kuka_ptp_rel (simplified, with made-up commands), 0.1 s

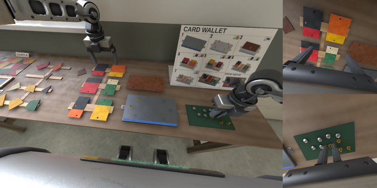R joints 66 79 -83 127 -103 80 -130, 320 -310 33, 0 0 -100, -2 -100 0, 15. L joints 110 36 -122 77 -69 75 33, 532 240 124, 0 0 -100, -1 -100 0, 106. Torso joints 331. Base. Head 5 54. Camera 113 7 434, 58 6 -81, 10 -100 0

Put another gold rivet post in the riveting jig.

R: PTP_REL {A1 -0.30, A2 -0.17, A3 -0.22, A4 -0.23, A5 -0.37, A6 -0.37, A7 0.02}
